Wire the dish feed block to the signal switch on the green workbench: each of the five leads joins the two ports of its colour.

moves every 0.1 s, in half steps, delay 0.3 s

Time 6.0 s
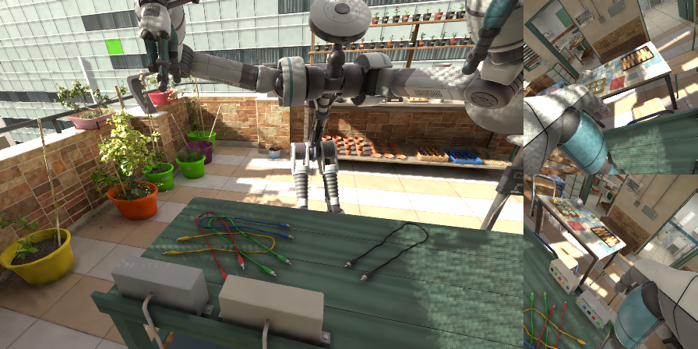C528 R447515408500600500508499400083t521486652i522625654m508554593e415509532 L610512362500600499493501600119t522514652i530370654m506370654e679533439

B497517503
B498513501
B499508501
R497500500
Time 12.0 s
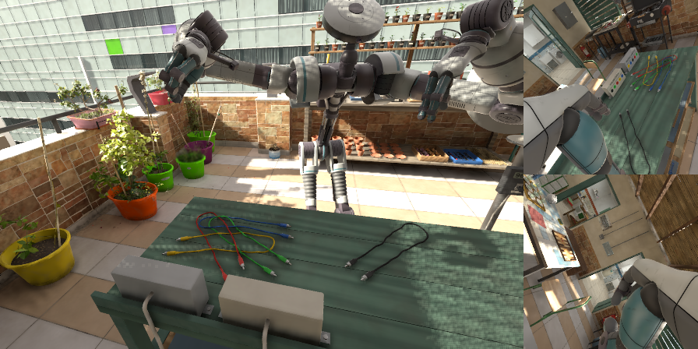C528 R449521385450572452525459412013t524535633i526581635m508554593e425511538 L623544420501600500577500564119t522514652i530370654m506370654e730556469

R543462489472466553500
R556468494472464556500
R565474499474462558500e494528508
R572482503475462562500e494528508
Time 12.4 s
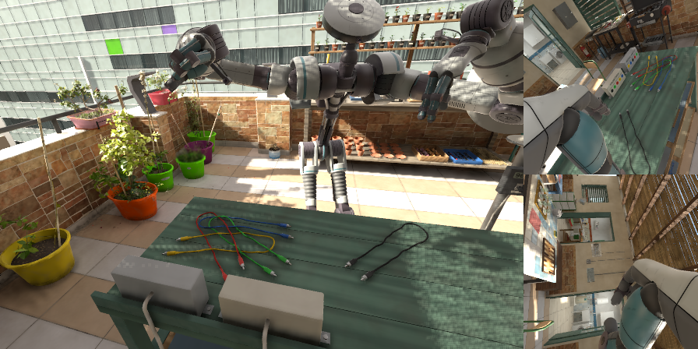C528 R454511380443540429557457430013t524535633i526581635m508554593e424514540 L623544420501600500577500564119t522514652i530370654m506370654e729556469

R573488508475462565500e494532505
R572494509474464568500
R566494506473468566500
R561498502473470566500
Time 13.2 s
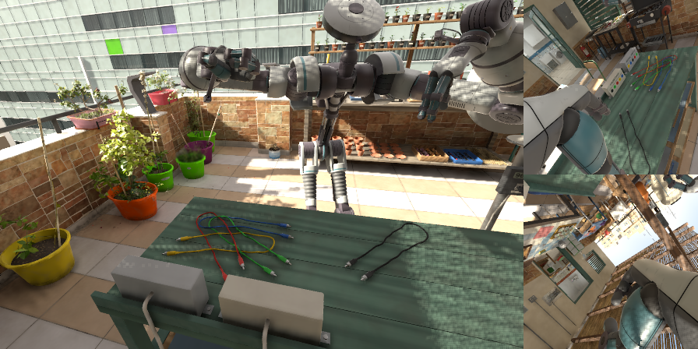C528 R482502380481469407596516476013t524535633i526581635m508554593e422525541 L623544420501600500577500564119t522514652i530370654m506370654e730556469

R565528504470474569500
R566536506470472569500
R563542505470472569500
R559548504473472569500
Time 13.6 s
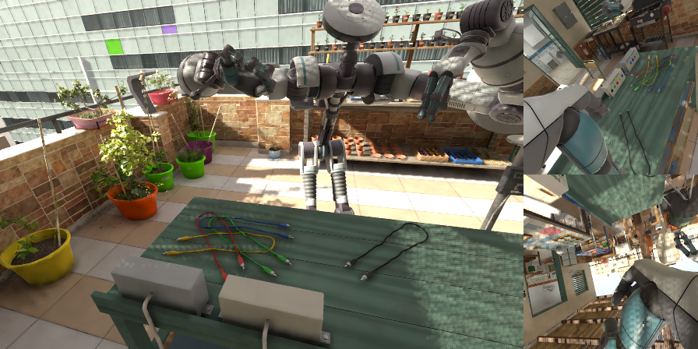C528 R498505381522449417579559484013t524535633i526581635m508554593e422534534 L623544420501600500577500564119t522514652i530370654m506370654e729556469

R556556504473472569500
R551560503473472569500e507516459 Le502500499
R544562504474472568500e507508459
R542568506472468578500e507502454
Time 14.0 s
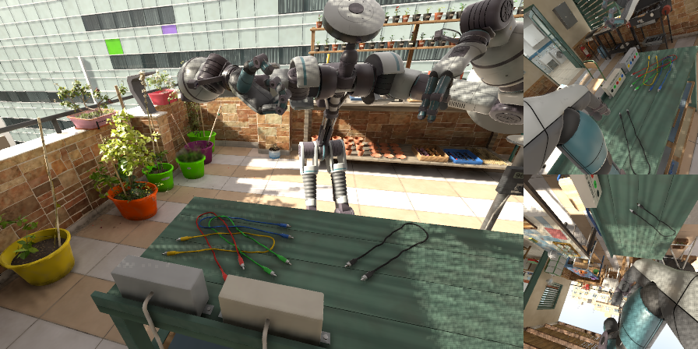C528 R511514383557452433551584482013t524535633i526581635m508554593e422537528 L623544420501600500577500564119t522514652i530370654m506370654e730556469

R541586504469464589500e511500445
R531588499472464589500e511494445
R514574495478470575500e510492457
R500560494483474566500e511488458 L500500500
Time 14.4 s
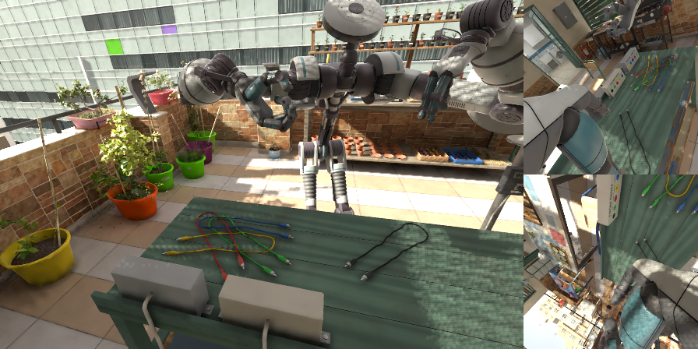C528 R521528385586477455509595470013t524535633i526581635m508554593e424540519 L623544420501600500577500564119t522514652i530370654m506370654e730556469

R492558497487474564500e510486462
R482550495489476563500e511484464
R475546493490478562500e512482463
R468540491492478560500e512482465
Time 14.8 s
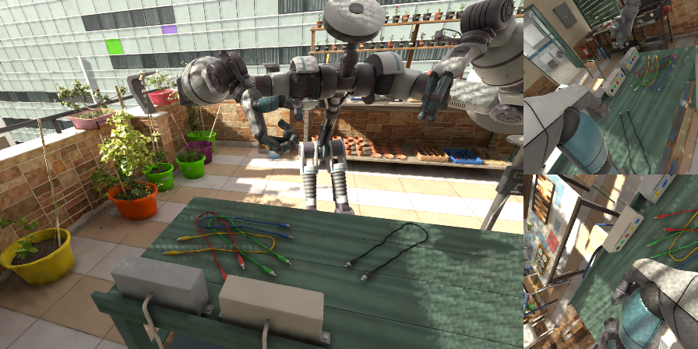C528 R523544384595519474471584455013t524535633i526581635m508554593e426538511 L623544420501600500577500564119t522514652i530370654m506370654e730556469

R464534492493480559500e510478469
R458526492495482555500e512478471
R455518491497484554500e509476474
R452512491498486552500e510478475
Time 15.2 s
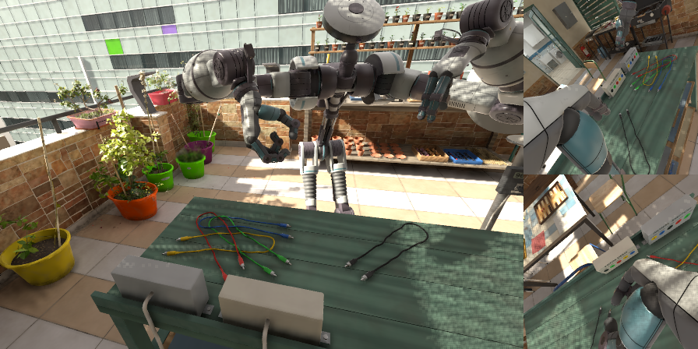C528 R516554383582555485447563444013t524535633i526581635m508554593e428534504 L623544420501600500577499564119t522514652i530370654m506370654e730556469

R451506493500486548500e509478476
R451500493501488547500e510476481 Le503498503
R449496494501492544500e511476482
R454492496502494541500e511478482
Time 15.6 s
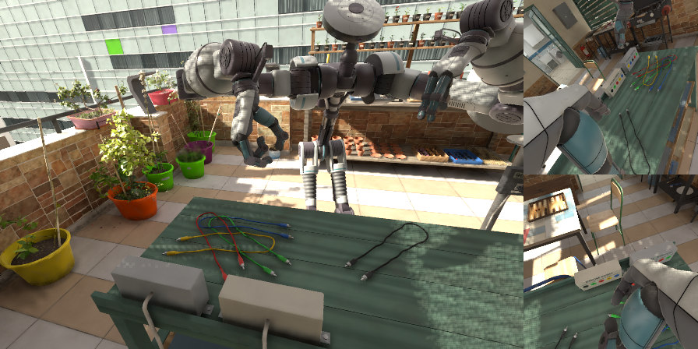C528 R505558382558581492435541436013t524535633i526581635m508554593e431530500 L623544420501600500577500564119t522514652i530370654m506370654e730556469

R455486497503494537500e508480488
R458484497503494534500e509478486
R459482499504496531500e508478491
R463484500504498529500e508480491
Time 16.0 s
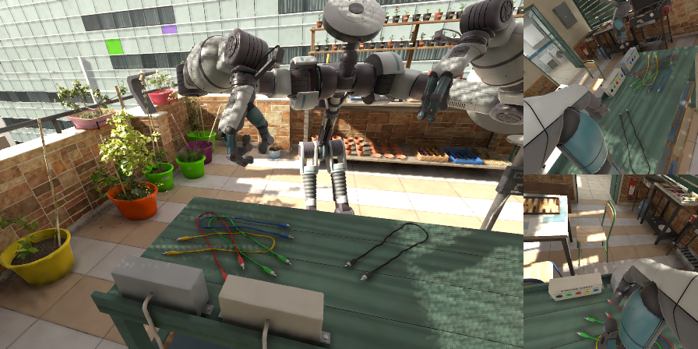C528 R494557381533594495429522433013t524535633i526581635m508554593e432525497 L623544420501600500577500564119t522514652i530370654m506370654e730556469

R469482501504498526500e506484492
R473482500503498521500e506486492
R476486500503500519500e506488492
R477488501503500516500e503490497
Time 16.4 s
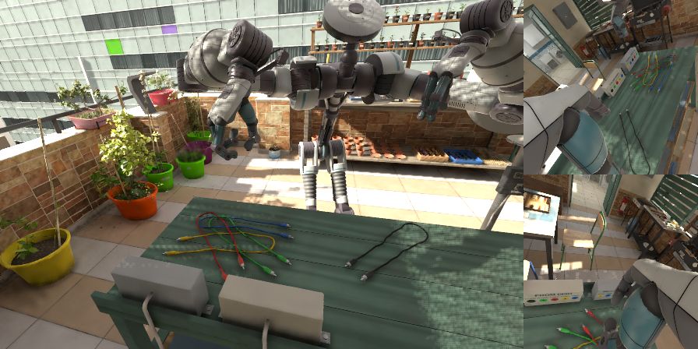C528 R485554381514599498427509432013t524535633i526581635m508554593e434521495 L623544420501600500577500564119t522514652i530370654m506370654e730556469

R483488502502500511500e503492497
R487490501501500510500e503492497
R493496501
hold
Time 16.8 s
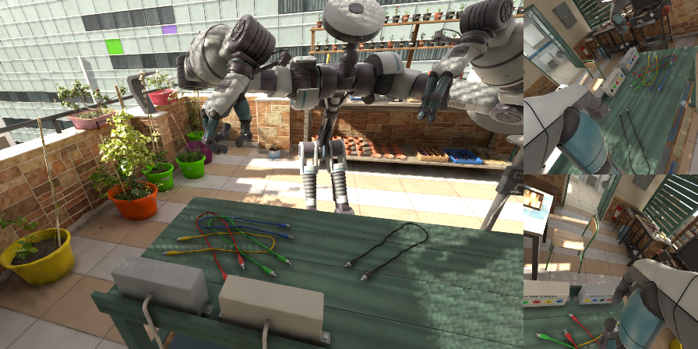C528 R481551381504600500427502432013t524535633i526581635m508554593e434520494 L623544420501600500577500564119t522514652i530370654m506370654e730556469

hold
hold
R503510497
R507524496
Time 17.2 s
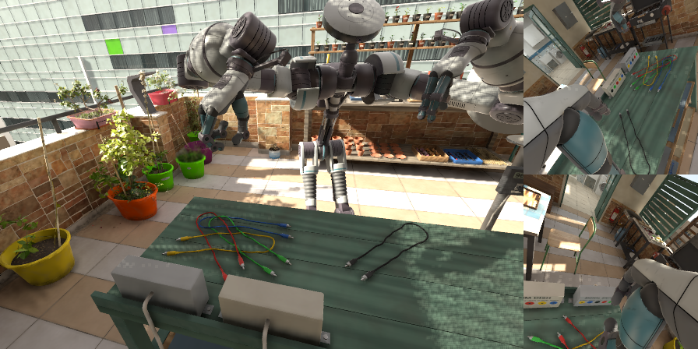C528 R479550381500600500427500432013t524535633i526581635m508554593e435519494 L623544420501600500577500564119t522514652i530370654m506370654e730556469

R513552494501498502500
R518576490501496502500
R523602487500496500500
R525620486499494498500e502526487
R526630488500494500500e502524487
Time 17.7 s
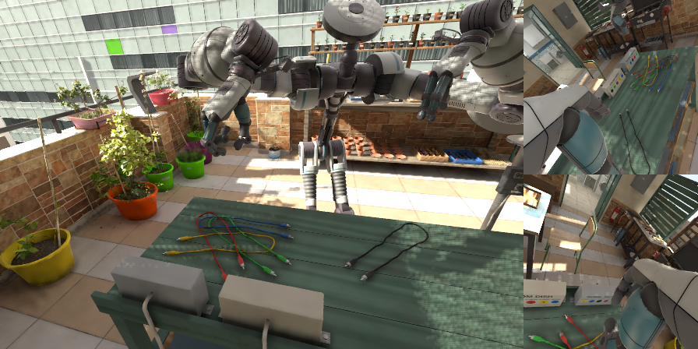C528 R481557380500600500427500431013t524535633i526581635m508554593e435521493 L623544420501600500577500564119t522514652i530370654m506370654e730556469

R526630488498492501500e505524482
R528630486497492500500e510526478
R526628485499492498500
R525628486499494498500
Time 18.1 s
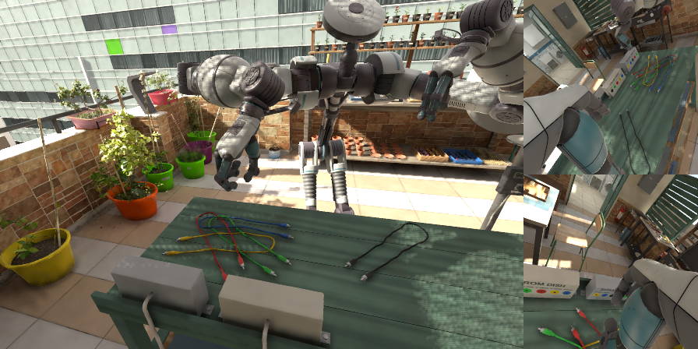C528 R486581377500600501430500429013t524535633i526581635m508554593e436526489 L623544420501600500577500564119t522514652i530370654m506370654e730556469

R525626489499494498500
R522612489
R516594491497496500500e516522473
R510566494
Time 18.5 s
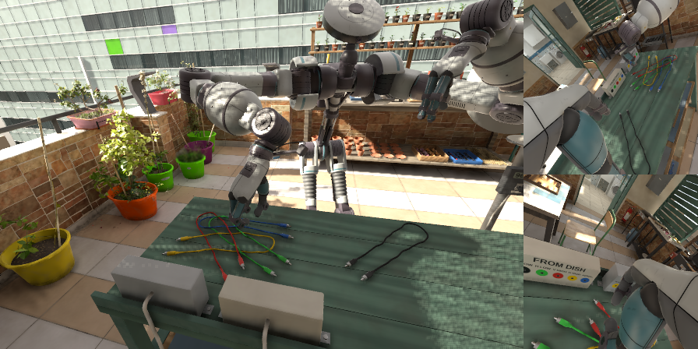C528 R492607374500600500434500425013t524535633i526581635m508554593e439532483 L623544420501600500577500564119t522514652i530370654m506370654e730556469

R506538498
R503516500500500500500
R500504500
hold
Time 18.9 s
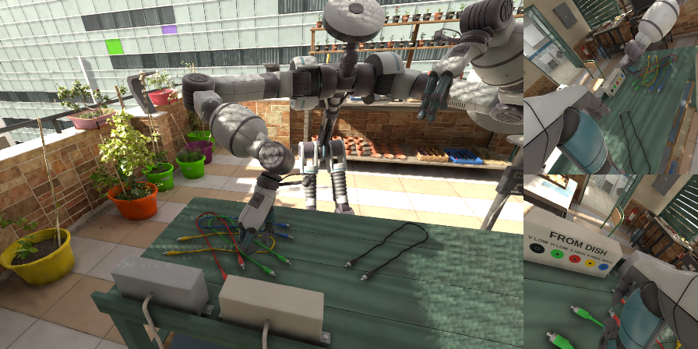C528 R495625372500600500435500424013t524535633i526581635m508554593e441536479 L623544420501600500577500564119t522514652i530370654m506370654e730556469

hold
hold
R505508493
R510518484500500497500
R514530474502502496500
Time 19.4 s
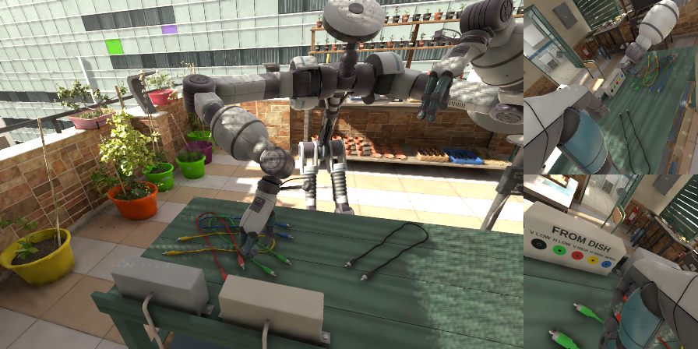C528 R495626372500600500435500424013t524535633i526581635m508554593e441536479 L623544420501600500577500564119t522514652i530370654m506370654e730556469

R518538469
R514538474
R511532485
R505518493499500498500
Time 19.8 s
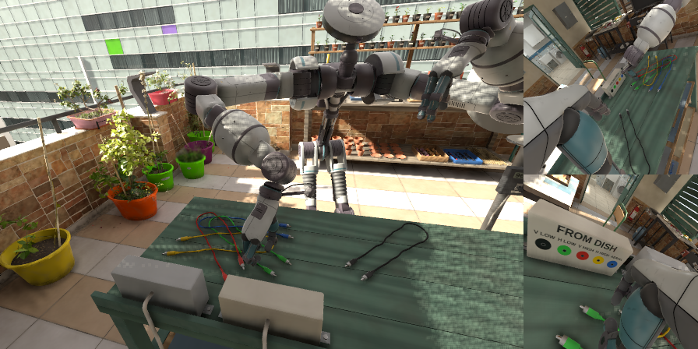C528 R497631368502600501435502424013t524535633i526581635m508554593e445538474 L623544420501600500577500564119t522514652i530370654m506370654e730556469

R502510499
R498504501
hold
hold
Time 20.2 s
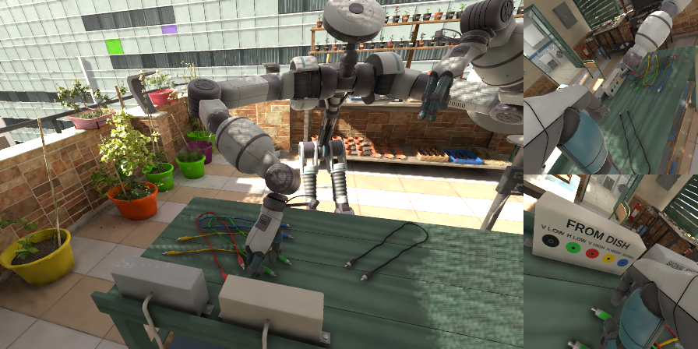C528 R499636366502600501435502424013t524535633i526581635m508554593e447540471 L623544420501600500577500564119t522514652i530370654m506370654e730556469

hold
R500502500
R500504500
R500508500
R500510500501498502500
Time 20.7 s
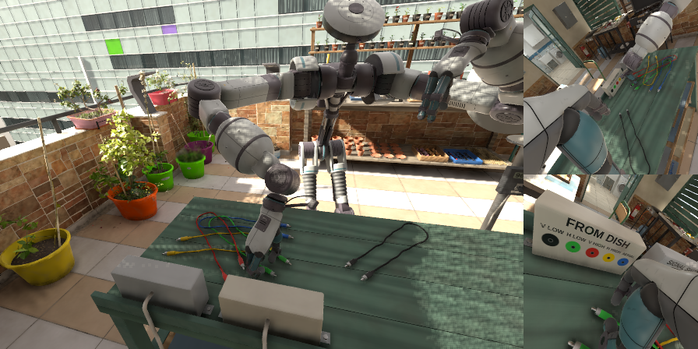C528 R499636366502600500435502424013t524535633i526581635m508554593e447540471 L623544420501600500577500564119t522514652i530370654m506370654e730556469

R500510500
R500510500
R501510502
R501510502
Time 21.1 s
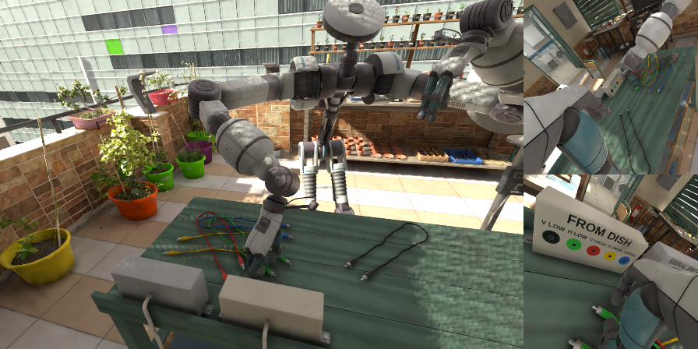C528 R499638366502600501435502424013t524535633i526581635m508554593e447540470 L623544420501600500577500564119t522514652i530370654m506370654e730556469

R500510500
R500512500
R500512500
R500512500
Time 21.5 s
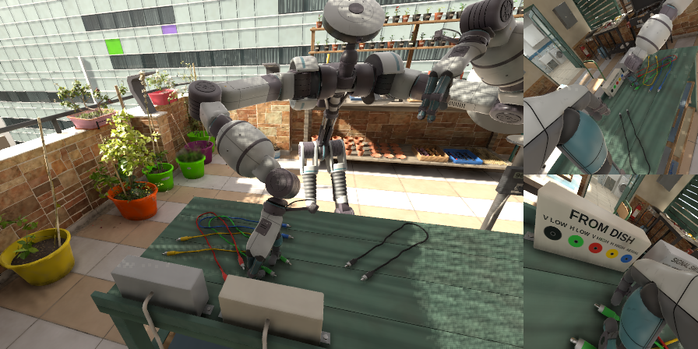C528 R499640366502600501435502424013t524535633i526581635m508554593e448541470 L623544420501600500577500564119t522514652i530370654m506370654e730556469

R498510501
R500500500
hold
hold
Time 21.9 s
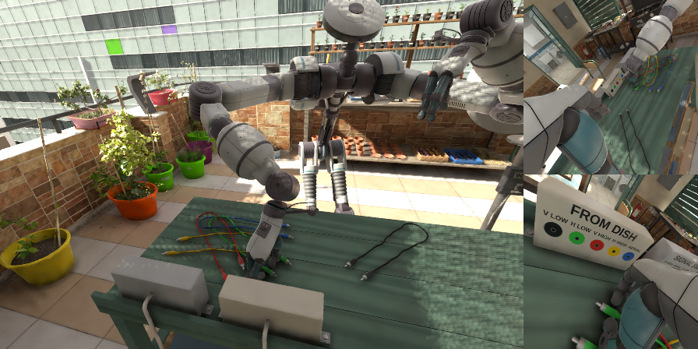C528 R499641366502600501435502424013t524535633i526581634m508554593e448542470 L623544420501600500577500564119t522514652i530370654m506370654e730556469

R500500500i500501501
hold
Ri499501501
Rt500502500i500499501
R500502500t500505500i501495500
Ri501495500
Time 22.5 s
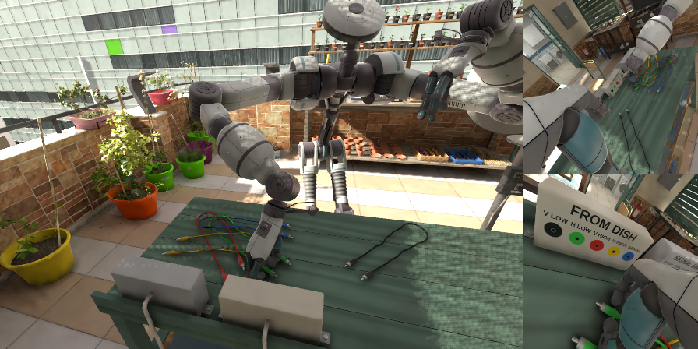C528 R499641366502600501435502424013t524534633i526581635m508554593e448542470 L623544420501600500577500564119t522514652i530370654m506370654e730556469

Ri501495500
Ri500495500
Rt500501500i500495500
R500502500t499503500i500495500
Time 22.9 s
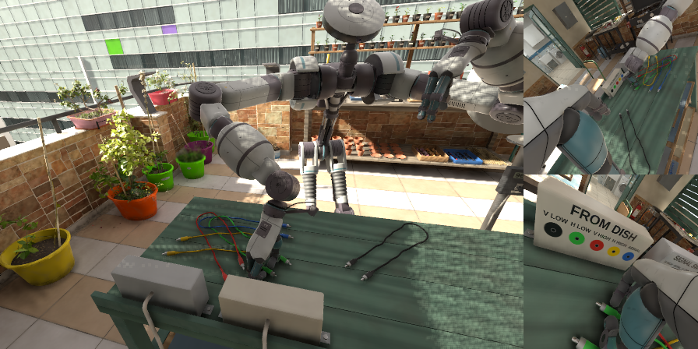C528 R499641366502600501435502424007t525539633i527577635m508554593e448542470 L623544420501600500577500564119t522514652i530370654m506370654e730556469

Rt500504500i501496501
Rt500504500i501496501
Rt501504498i501496498m500500499
Rt502513492i502488492m500500496
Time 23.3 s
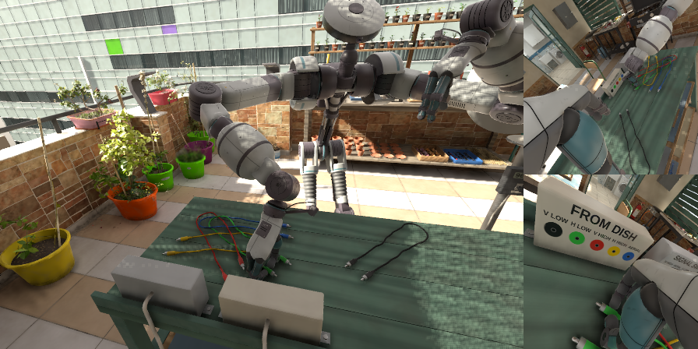C528 R499641366502600501435502424001t524541634i527571635m508554593e448542470 L623544420501600500577500564119t522514652i530370654m506370654e730556469

Rt503522487i504480486
Rt503524486i504479485m500500496
Ri505477485m500500496
Rt504523488m500500496
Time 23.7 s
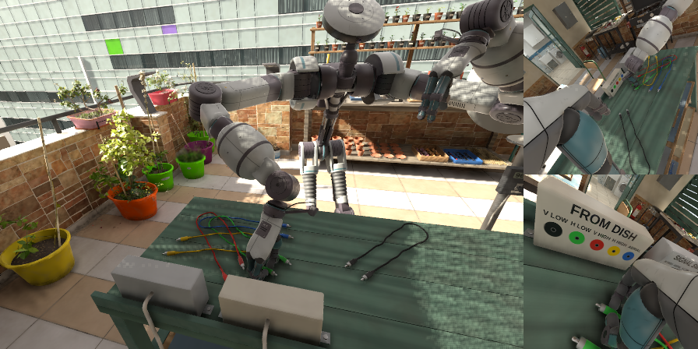C528 R499641366502600501435502424000t524544632i527569634m508555590e448542470 L623544420501600500577500564119t522514652i530370654m506370654e730556469

Rm500500496
Rm500500496
hold
Rm500500496
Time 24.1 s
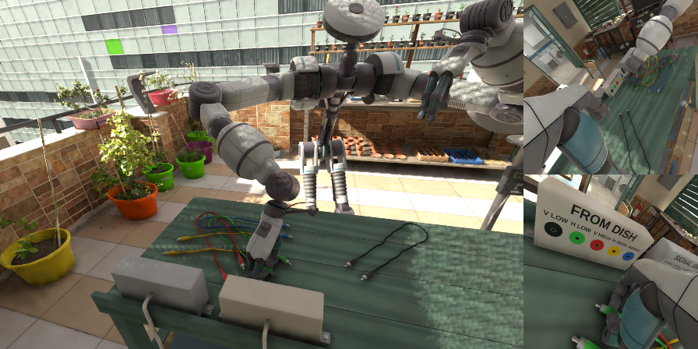C528 R499641366502600501435502424000t524545632i528569635m508555585e448542470 L623544420501600500577500564119t522514652i530370654m506370654e730556469

R500498500
R500494500
R500486500i505477484m500501498
R503472500499504498500
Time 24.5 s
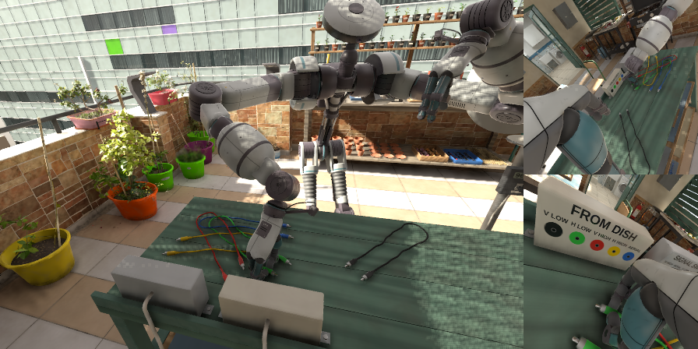C528 R499641366502600501435502424000t523545632i528569635m509555580e448542470 L623544420501600500577500564119t522514652i530370654m506370654e730556469

R506448500499512498500
R510428499500524500500
R517418498500542500500
R530422500500558500500e540472454
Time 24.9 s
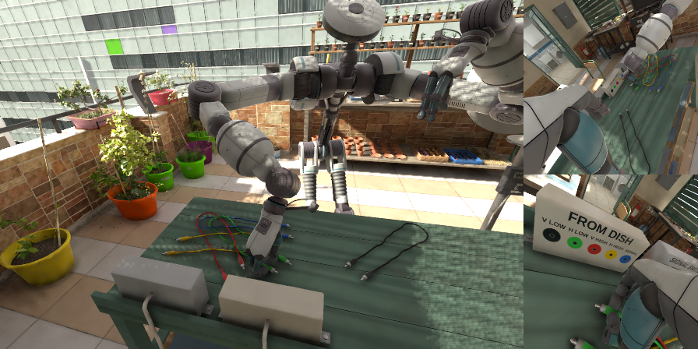C528 R499637366502600500434502425000t523545632i527569635m509556579e447541470 L623544420501600500577500564119t522514652i530370654m506370654e730556469

R542436503500566500500e553472442
R554450503500568503500
R562472504500568503500
R571492505500568503500
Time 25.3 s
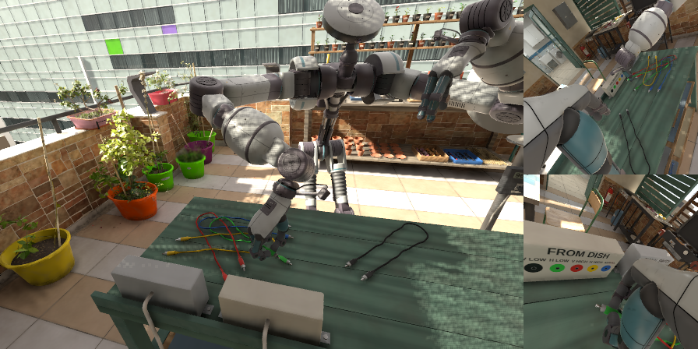C528 R504620367504600498411503454000t523545632i527569635m509556578e453535464 L623544420501600500577499564119t522514652i530370654m506370654e730556469

R574510499500568503500e590512424
R571522493501566502500e600492426
R556540485501558502500e596488434
R540538478500546503500e581496450
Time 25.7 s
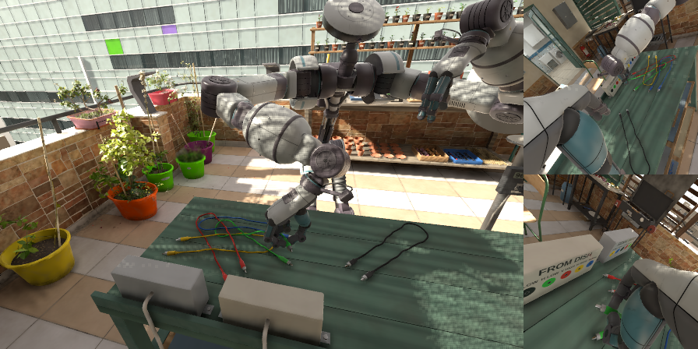C528 R517617367503600496400503499000t523545632i527569635m509556578e468536450 L623544420501600500577500564119t522514652i530370654m506370654e730556469

R519542486501530502500e554514468
R508524488500516500500e528516483
R499510493e512510492
R498510501500502500500t506522489i506476483e505508496
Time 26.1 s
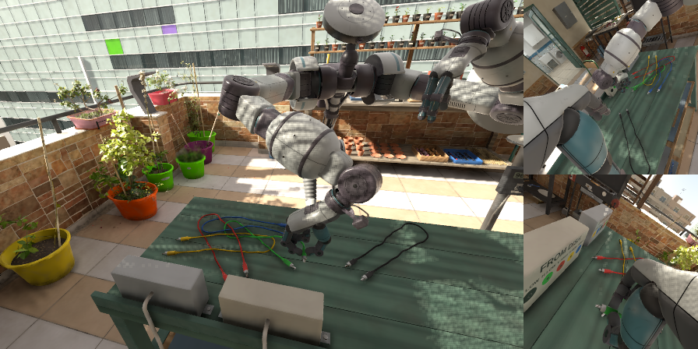C528 R526626364500600496405502532000t523545632i527569635m509556578e483536440 L623544420501600500577499564119t522514652i530370654m506370654e730556469

R500496497
hold
hold
R500500500
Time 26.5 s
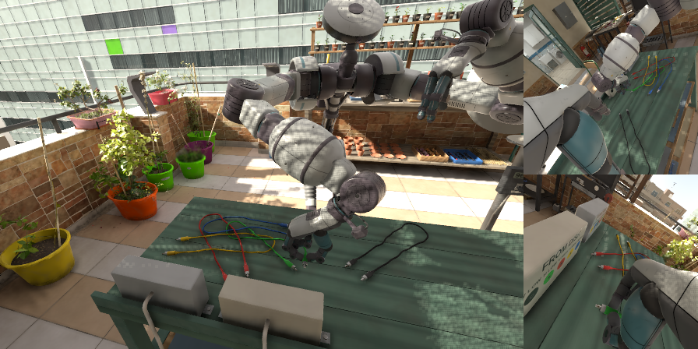C528 R526627363501600496406502535000t523545632i527569635m509556578e485537439 L623544420501600500577500564119t522514652i530370654m506370654e730556469

R497500497
R488502486
R476504470
R462510445500498500500
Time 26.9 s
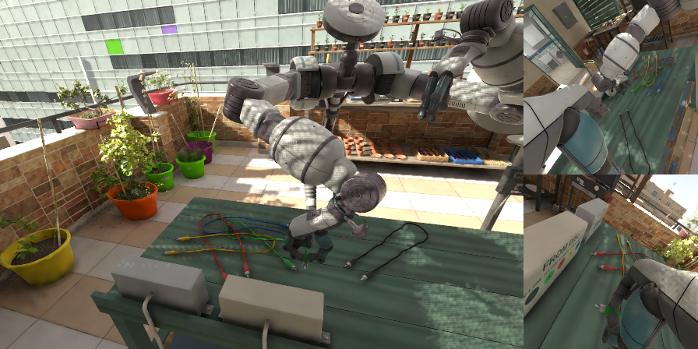C528 R526627363501600496406502535000t524544632i527569635m509556578e485537439 L623544420501600500577500564119t522514652i530370654m506370654e730556469

R454516423
R461514422
R476510436498498501500
R490504458
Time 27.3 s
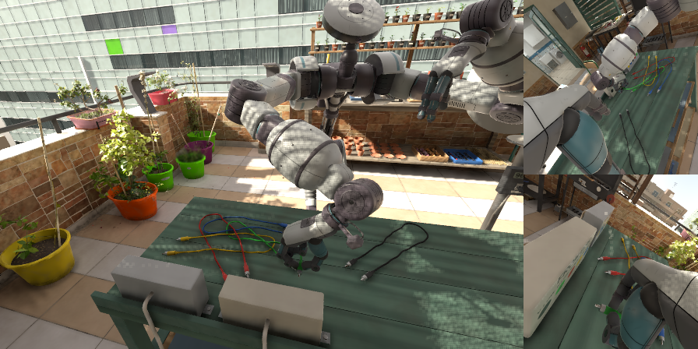C528 R519629353501600497406502534000t524544632i527569635m509556578e488539437 L623544420501600500577500564119t522514652i530370654m506370654e730556469

R496500480
R499498493
hold
hold
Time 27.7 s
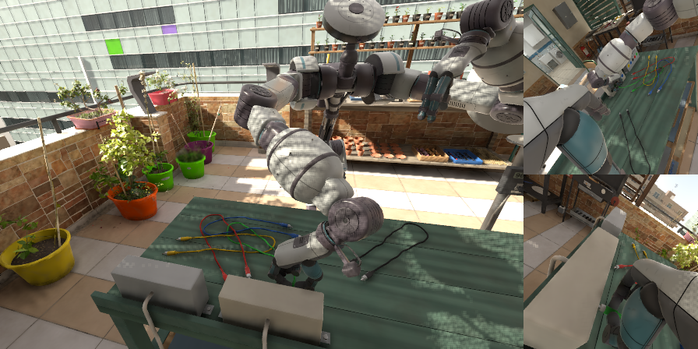C528 R516630344501600497406502533000t524544632i527569635m509556578e495542434 L623544420501600500577500564119t522514652i530370654m506370654e730556469

hold
hold
R500502494
R498502489
R498502486
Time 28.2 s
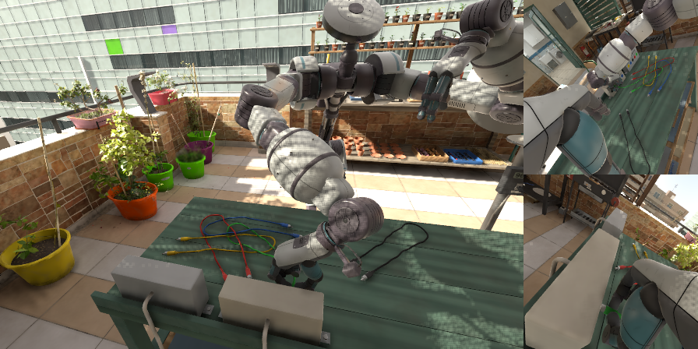C528 R516630344500600496406502533000t524544632i527569635m509556578e495541434 L623544420501600500577500564119t522514652i530370654m506370654e730556469

R497502484
R498500483
R500500479
R502500475t506522489i506476481
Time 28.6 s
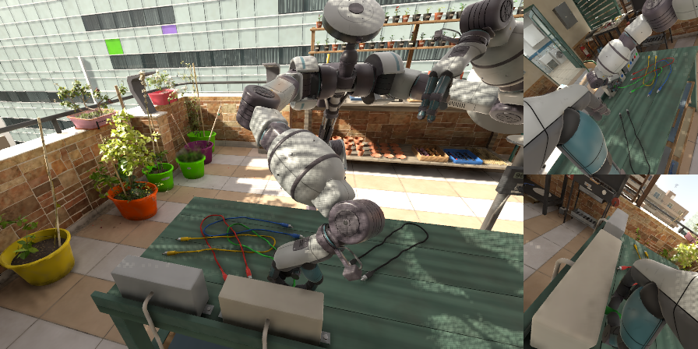C528 R515631342500600496406502533000t524544632i527569635m509556578e496542434 L623544420501600500577500564119t522514652i530370654m506370654e730556469

R500500473
R501500477t505523487i505477484
hold
hold
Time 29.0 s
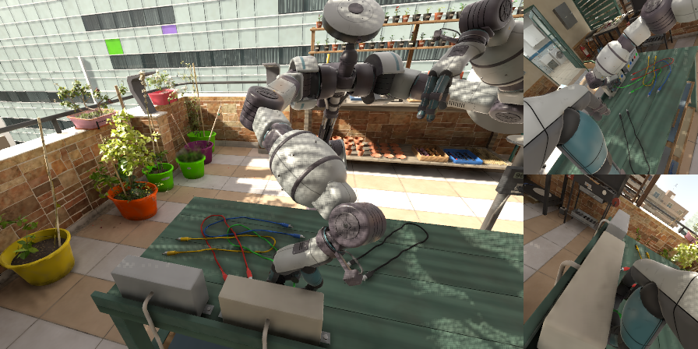C528 R515631340500600496406502534000t523545632i527570635m509556578e499543433 L623544421501600500577500564119t522514652i530370654m506370654e730556469

hold
hold
R502500496
R500500506
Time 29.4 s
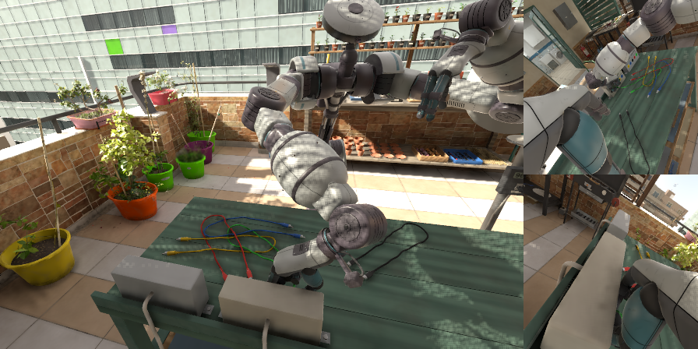C528 R515631339500600495406502534000t521546632i527570636m509556578e500544432 L623544421501600500577500564119t522514652i530370654m506370654e730556469

R500500506503498500500
R501500504
hold
hold
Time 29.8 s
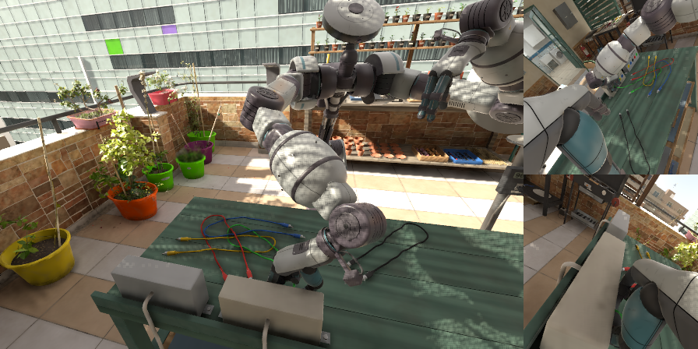C528 R515631339500600495406502534000t522546632i528570636m509556578e498543433 L623544420501600500577500564119t522514652i530370654m506370654e730556469

hold
R501500502t503512494i502487493
Rt499500500i500499500
R500498500t500499500i500501500
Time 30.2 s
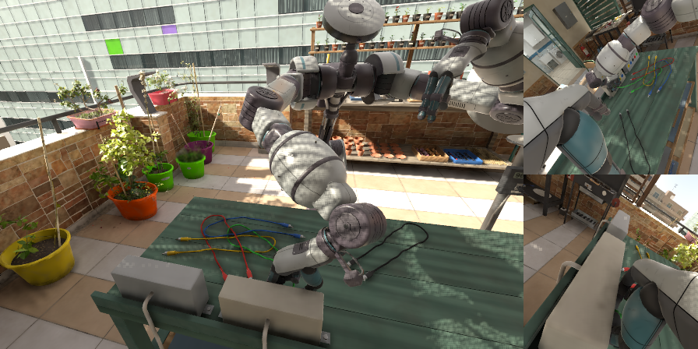C528 R515631339500600496406501533000t522546632i528570636m509556578e498543433 L623544420501600500577500564119t522514652i530370654m506370654e730556469

hold
R500498497t501500499
Rt501499499i500501499
R499496498t501495499i500505499m500500501
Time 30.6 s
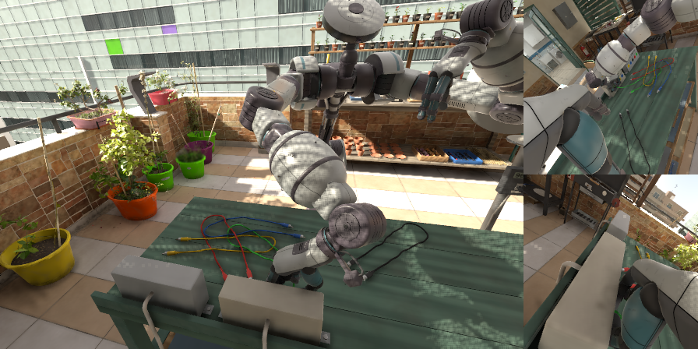C528 R515631339500600496406501533000t521543633i527572636m509556578e498543433 L623544420501600500577500564119t522514652i530370654m506370654e730556469

R500492500t502492500i499509499m500499506
R501486502t502494501i499507500m500498509
R501476504t501498501i499503500m500498509
R502456506m500500507
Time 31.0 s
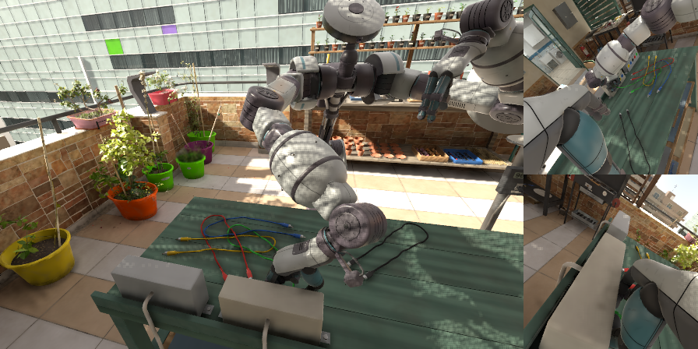C528 R515630339500600496406501533004t522541632i527575635m509556579e499543433 L623544420501600500577500564119t522514652i530370654m506370654e730556469

R502434509500498500500m500501505
R505406512502492499500
R503386516502488499500m500500502
R497372521502484499500e459422526
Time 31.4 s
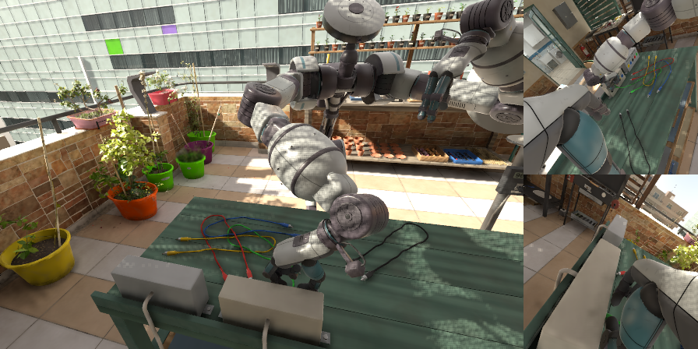C528 R515621340500600496406501533009t524537633i526580635m509554591e496538434 L623544420501600500577500564119t522514652i530370654m506370654e730556469

R488374532503482500500m500500501
R470386548503480500500
R451406562502478499500
R427440577503476497500
